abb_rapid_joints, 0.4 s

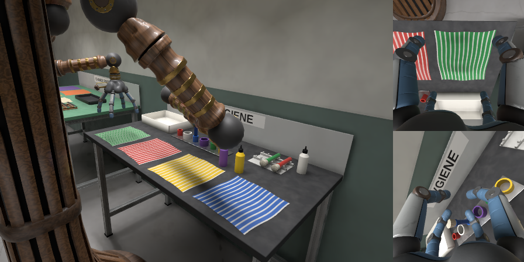R joints 43 44 -107 119 -17 -86 -90, 684 -19 193, 87 -1 -49, -47 25 -85, 60, tips 0 -40 179, 40 0 179, 0 40 179, -39 0 179. L joints 100 63 -103 131 61 -99 -13, 420 451 168, 0 0 -100, -71 71 0, 195, tips 0 110 179, 110 0 179, 0 -110 179, -110 0 179. Torso joints 463. Base. Camera -211 -836 529, 67 67 -33, 71 -70 2
T_ROB_R: MoveAbsJ [42.6,44.1,-106.9,119.0,-17.2,-86.2,-89.6], vmax, fine, tool0;
T_ROB_R: g_MoveTo 59.9;
T_ROB_R: Set_thumb [0.0,-39.9,178.9];
T_ROB_R: Set_index [39.6,0.3,178.6];
T_ROB_R: Set_middle [-0.3,39.7,179.1];
T_ROB_R: Set_ring [-39.4,-0.5,179.3];
T_ROB_L: MoveAbsJ [100.5,62.7,-102.7,131.4,61.3,-98.9,-13.4], vmax, fine, tool0;
T_ROB_L: g_MoveTo 195.4;
T_ROB_L: Set_thumb [0.0,109.7,178.8];
T_ROB_L: Set_index [109.8,0.0,178.8];
T_ROB_L: Set_middle [0.0,-109.8,178.8];
T_ROB_L: Set_ring [-109.8,0.0,178.8];
Set_torso [463.1];
Set_base [0.0,0.0,0.0];

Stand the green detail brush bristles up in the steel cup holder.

T_ROB_R: MoveAbsJ [49.9,41.5,-100.4,121.5,-6.2,-84.5,-86.3], vmax, fine, tool0;
T_ROB_R: g_MoveTo 60.0;
T_ROB_R: Set_thumb [0.0,-40.0,178.9];
T_ROB_R: Set_index [39.2,-0.4,179.4];
T_ROB_R: Set_middle [-0.5,39.7,179.0];
T_ROB_R: Set_ring [-39.8,-0.5,179.4];
Set_base [-0.1,-0.1,0.0];
